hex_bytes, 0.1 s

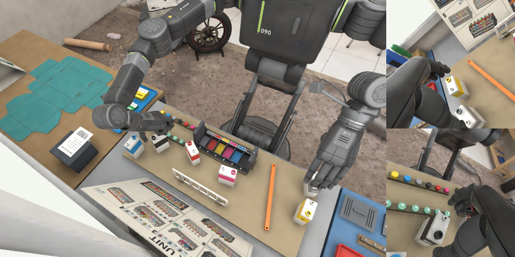R -179 649 425, 0 100 0, 83 0 56, 78, tips 15 1 124, 24 94 125, 6 93 125, -10 41 66, -22 39 59. L 287 574 256, 0 100 0, 54 0 84, 96, tips 15 12 123, 21 -106 124, 4 -106 125, -13 -107 122, -28 -104 102. Base. Camera 772, -7 83 56, 100 8 0

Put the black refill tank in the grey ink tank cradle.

8077F380380080080030E8008008008008008008008008008008008008008008007FE8027F9800800800000800800800800800800800800800800800800800800800800800800
